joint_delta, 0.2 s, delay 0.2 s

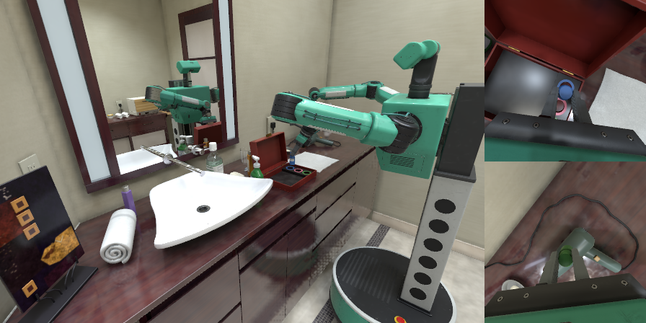R joints 106 49 -107 81 -94 82 -105, 713 -413 175, 20 -18 -96, -68 -73 0, 23. L joints 108 33 -113 123 -112 77 -76, 545 119 120, 46 9 -88, 18 -98 -1, 24. Torso joints 590. Base. Camera -49 1236 569, 61 -70 -37, -77 -64 -4

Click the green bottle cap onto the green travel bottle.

R502444505618500514659477 L488504492483477469454476 B500500500
